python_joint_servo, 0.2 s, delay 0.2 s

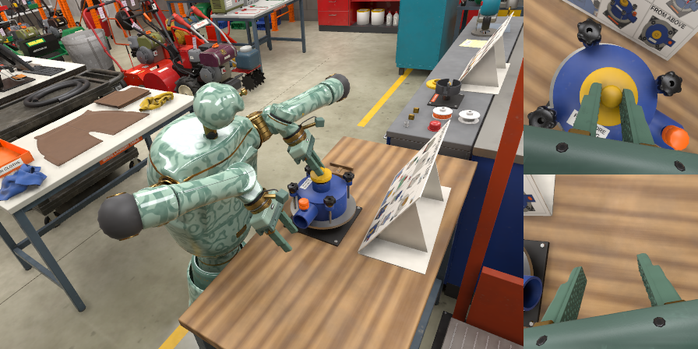R joints 152 42 -117 134 -110 72 54, 464 -127 1020, 50 15 -85, 31 -95 1, 58. L joints 130 34 -81 134 -136 136 67, 412 144 1054, 47 18 -87, 35 -94 -1, 22. Torso joints 213. Base. Camera 879 -692 1717, -53 63 -57, 81 57 -13
right.servo_j([2.659, 0.728, -2.047, 2.344, -1.927, 1.254, 0.941])
right.gripper.move(0.058)
left.servo_j([2.268, 0.593, -1.418, 2.345, -2.368, 2.381, 1.172])
left.gripper.move(0.022)
torso.move(0.213)
base.move(0.000, 0.000, 0.000)

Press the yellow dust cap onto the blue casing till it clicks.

right.servo_j([2.659, 0.728, -2.048, 2.344, -1.927, 1.253, 0.940])
left.servo_j([2.220, 0.584, -1.447, 2.377, -2.414, 2.359, 1.223])
left.gripper.move(0.001)
